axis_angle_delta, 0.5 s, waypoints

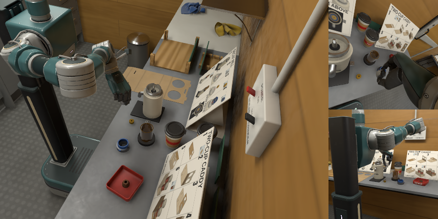R 391 -54 179, 0 -1 -100, 82 -58 0, 14, tips 15 26 124, 15 64 125, 7 45 63, -10 43 56, -22 42 51. Base. Camera 690 -745 912, -12 68 -72, 96 25 8

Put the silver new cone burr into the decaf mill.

position: 7.5 10.0 4.1; rotation: 0.00 -0.01 -1.00 43.4; gripper: 0.0; thumb: 0.2 1.8 -0.5; index: 0.3 -1.7 -0.6; ring: 0.0 0.0 0.0; little: 0.0 0.0 0.0
base: 0.0 0.0 0.0
